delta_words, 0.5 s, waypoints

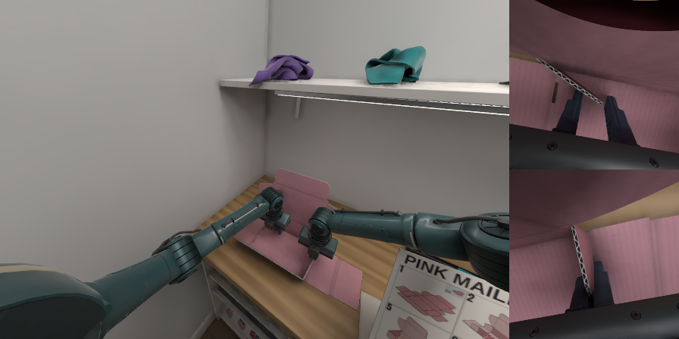R 212 575 369, 9 99 14, 84 0 -55, 3. L 87 563 474, 15 96 22, 82 0 -57, 30. Base. Head 19 31. Camera 592, 0 51 86, 100 0 0

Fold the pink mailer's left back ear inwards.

R right 1 down 14 away 2 tipaway 0 open 1 L left 21 near 4 tipnear 2 tipleft 1 B500500500
